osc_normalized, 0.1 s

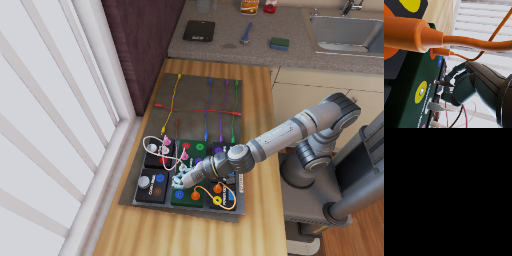R 543 203 967, 68 -36 -63, 57 81 15, 1, tips 12 28 90, 17 46 91, 6 38 53. Base. Camera 448 507 1623, 9 -61 -79, -99 -14 -1

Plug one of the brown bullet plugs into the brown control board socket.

[0.000, -0.002, -0.006, 0.000, 0.000, 0.000, 1.00, 0.000, 0.000, 0.000, 0.000, 0.000, 0.000, 0.000, 0.000, 0.000, 0.000, 0.000, 0.000]
